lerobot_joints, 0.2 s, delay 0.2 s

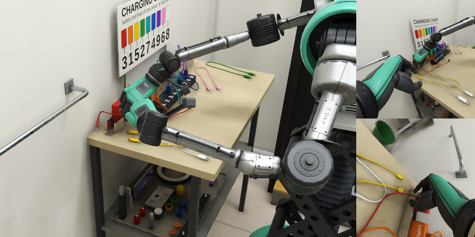R joints 69 -5 -82 41 68 -33 -43, 623 141 58, 46 -8 -88, 18 98 0, 12, tips 15 28 125, 15 65 125, 6 44 74, -10 40 66, -21 39 60. L joints -1 50 9 96 113 -62 -41, 457 300 162, 7 -62 -78, -78 45 -43, 14, tips 15 -27 125, 15 -68 126, 7 -43 74, -10 -41 66, -21 -39 60. Torso joints 309. Base. Camera 17 1188 744, 33 -80 -50, -91 -40 4
{"right_j1.pos": 69.3, "right_j2.pos": -5.4, "right_j3.pos": -82.4, "right_j4.pos": 41.2, "right_j5.pos": 67.6, "right_j6.pos": -33.1, "right_j7.pos": -42.6, "right_grip.pos": 12, "right_thumb_x.pos": 14.9, "right_thumb_y.pos": 28.0, "right_thumb_z.pos": 124.6, "right_index_x.pos": 15.1, "right_index_y.pos": 65.4, "right_index_z.pos": 125.5, "right_middle_x.pos": 6.0, "right_middle_y.pos": 43.8, "right_middle_z.pos": 74.0, "right_ring_x.pos": -10.0, "right_ring_y.pos": 40.3, "right_ring_z.pos": 66.0, "right_little_x.pos": -21.3, "right_little_y.pos": 38.8, "right_little_z.pos": 60.0, "left_j1.pos": -1.0, "left_j2.pos": 50.5, "left_j3.pos": 8.9, "left_j4.pos": 96.1, "left_j5.pos": 112.6, "left_j6.pos": -61.8, "left_j7.pos": -40.8, "left_grip.pos": 14, "left_thumb_x.pos": 15.1, "left_thumb_y.pos": -26.6, "left_thumb_z.pos": 124.7, "left_index_x.pos": 15.4, "left_index_y.pos": -67.7, "left_index_z.pos": 126.0, "left_middle_x.pos": 6.7, "left_middle_y.pos": -43.3, "left_middle_z.pos": 74.1, "left_ring_x.pos": -9.9, "left_ring_y.pos": -40.6, "left_ring_z.pos": 65.6, "left_little_x.pos": -21.0, "left_little_y.pos": -38.7, "left_little_z.pos": 59.7, "t1.pos": 308.8, "forward.pos": 0.0, "left.pos": 0.0, "turn_left.pos": 0.0}

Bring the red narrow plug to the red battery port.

{"right_j1.pos": 68.9, "right_j2.pos": -5.9, "right_j3.pos": -82.2, "right_j4.pos": 40.2, "right_j5.pos": 67.8, "right_j6.pos": -32.7, "right_j7.pos": -43.4, "right_grip.pos": 12, "right_thumb_x.pos": 14.3, "right_thumb_y.pos": 27.9, "right_thumb_z.pos": 124.8, "right_index_x.pos": 14.4, "right_index_y.pos": 65.8, "right_index_z.pos": 125.9, "right_middle_x.pos": 5.9, "right_middle_y.pos": 43.7, "right_middle_z.pos": 73.9, "right_ring_x.pos": -10.0, "right_ring_y.pos": 40.3, "right_ring_z.pos": 66.1, "right_little_x.pos": -21.1, "right_little_y.pos": 38.6, "right_little_z.pos": 60.7, "left_j1.pos": -1.0, "left_j2.pos": 50.5, "left_j3.pos": 8.9, "left_j4.pos": 96.1, "left_j5.pos": 112.6, "left_j6.pos": -61.8, "left_j7.pos": -40.8, "left_grip.pos": 14, "left_thumb_x.pos": 15.2, "left_thumb_y.pos": -26.6, "left_thumb_z.pos": 124.7, "left_index_x.pos": 15.3, "left_index_y.pos": -67.5, "left_index_z.pos": 126.0, "left_middle_x.pos": 6.6, "left_middle_y.pos": -43.4, "left_middle_z.pos": 74.3, "left_ring_x.pos": -9.9, "left_ring_y.pos": -40.6, "left_ring_z.pos": 65.6, "left_little_x.pos": -20.7, "left_little_y.pos": -38.7, "left_little_z.pos": 59.8, "t1.pos": 308.8, "forward.pos": 0.0, "left.pos": 0.1, "turn_left.pos": 0.0}
